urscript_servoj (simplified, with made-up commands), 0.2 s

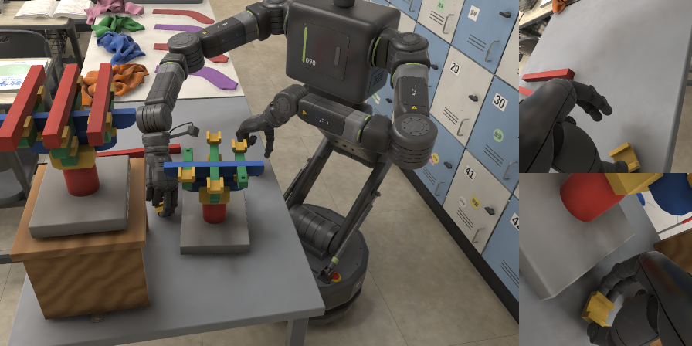R joints 81 19 -89 54 96 -44 -42, 657 -65 821, 19 -8 -98, 38 92 0, 31, tips 15 23 124, 23 69 126, 6 69 126, -10 40 66, -21 39 60. L joints 79 33 -87 119 75 -54 1, 347 -21 870, 0 0 -100, -10 100 0, 57, tips 15 -10 124, 24 -83 126, 6 -83 125, -10 -40 66, -21 -39 59. Torso joints 259. Base. Camera 1171 640 1571, -63 -49 -60, -65 76 5
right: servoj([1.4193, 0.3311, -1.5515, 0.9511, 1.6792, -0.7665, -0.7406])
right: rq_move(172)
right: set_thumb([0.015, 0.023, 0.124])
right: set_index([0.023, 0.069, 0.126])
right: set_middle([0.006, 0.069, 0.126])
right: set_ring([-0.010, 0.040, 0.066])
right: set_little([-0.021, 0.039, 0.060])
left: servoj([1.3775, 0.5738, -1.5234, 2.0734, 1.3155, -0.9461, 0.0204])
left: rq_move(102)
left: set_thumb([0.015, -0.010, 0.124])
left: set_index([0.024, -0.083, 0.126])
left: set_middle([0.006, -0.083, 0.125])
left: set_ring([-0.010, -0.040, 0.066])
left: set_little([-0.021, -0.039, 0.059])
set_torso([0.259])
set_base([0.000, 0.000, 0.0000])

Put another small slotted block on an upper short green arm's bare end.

right: servoj([1.4171, 0.3337, -1.5532, 0.9563, 1.6743, -0.7599, -0.7391])
right: rq_move(212)
right: set_thumb([0.016, 0.027, 0.123])
right: set_index([0.023, 0.067, 0.125])
right: set_middle([0.006, 0.067, 0.124])
right: set_little([-0.021, 0.039, 0.059])
left: servoj([1.3643, 0.6098, -1.5238, 2.0388, 1.3607, -0.9274, -0.0747])
left: rq_move(101)
left: set_thumb([0.015, -0.011, 0.124])
left: set_middle([0.006, -0.084, 0.125])
set_base([0.000, 0.000, -0.0004])
